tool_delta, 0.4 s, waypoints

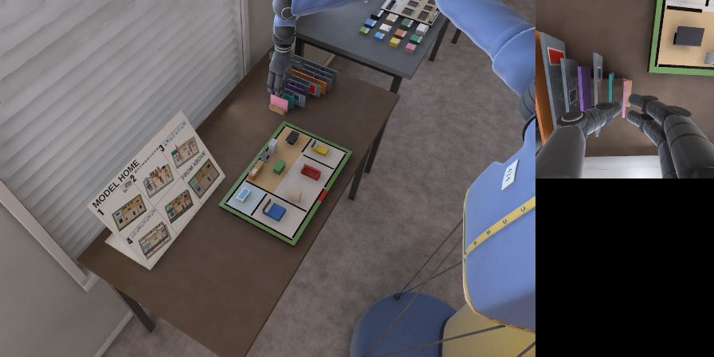R 55 1175 1232, -3 100 -6, -52 -6 -85, 9, tips 0 -16 176, 15 15 178, -15 15 178. Base. Camera 1285, 1 82 57, 100 -1 0

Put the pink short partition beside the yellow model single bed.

R498501537499500499499t500500500i500500500m500500500 B500500500
